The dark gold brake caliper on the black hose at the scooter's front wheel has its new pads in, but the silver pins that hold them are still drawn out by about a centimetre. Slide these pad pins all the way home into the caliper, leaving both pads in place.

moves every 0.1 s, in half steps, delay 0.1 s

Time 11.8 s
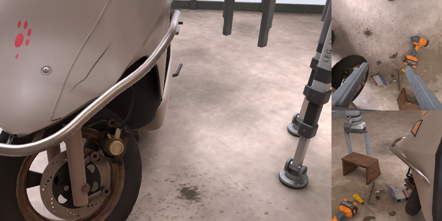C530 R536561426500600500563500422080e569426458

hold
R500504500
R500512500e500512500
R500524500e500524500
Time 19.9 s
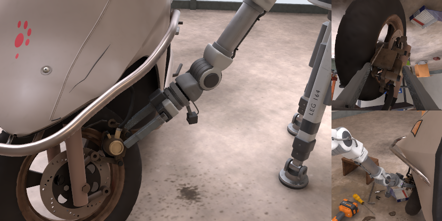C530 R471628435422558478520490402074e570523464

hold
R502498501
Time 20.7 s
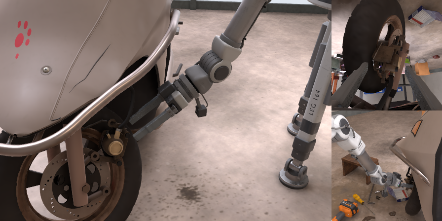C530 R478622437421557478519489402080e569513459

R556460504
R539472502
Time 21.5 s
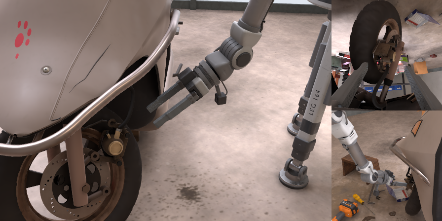C530 R488615437421558478519489402080e571499453

hold
hold
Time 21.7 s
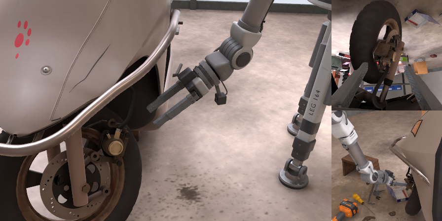C530 R488615437421558478519489402080e571499453

hold
hold
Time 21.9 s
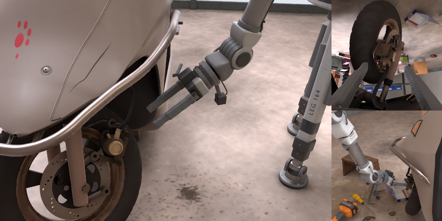C530 R488615437421558478519489402080e571499453

done
